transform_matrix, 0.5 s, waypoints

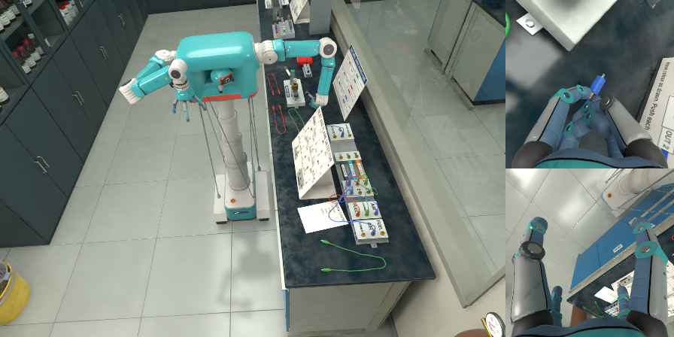R 401 -120 1290, 0 0 -100, 0 100 0, 126, tips 0 -73 123, 72 0 123, 0 72 123, -72 0 123. L -68 571 892, -70 -2 -71, -71 -1 70, 0, tips 0 -17 96, 6 0 123, 0 16 68, -10 0 124. Base. Camera 1650 225 2226, -67 -4 -74, 3 100 -8
right matrix: -1.000 0.000 -0.002 0.401 0.000 1.000 0.000 -0.120 0.002 0.000 -1.000 1.290; gripper: 0.126; thumb: 0.000 -0.073 0.123; index: 0.072 0.000 0.123; middle: 0.000 0.072 0.123; ring: -0.072 0.000 0.123
left matrix: 0.020 -0.712 -0.702 -0.068 -1.000 -0.012 -0.017 0.571 0.004 0.702 -0.712 0.892; gripper: 0.000; thumb: 0.000 -0.017 0.096; index: 0.006 0.000 0.123; middle: 0.000 0.016 0.068; ring: -0.010 0.000 0.124
base: 0.000 0.000 0.000

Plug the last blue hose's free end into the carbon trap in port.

right matrix: -1.000 0.000 -0.001 0.401 0.000 1.000 0.000 -0.120 0.001 0.000 -1.000 1.290
left matrix: 0.004 -0.790 -0.613 -0.064 -0.984 -0.111 0.137 0.576 -0.177 0.603 -0.778 0.913; thumb: 0.000 -0.023 0.085; index: -0.006 0.000 0.116; middle: 0.000 0.018 0.079; ring: 0.000 0.000 0.119
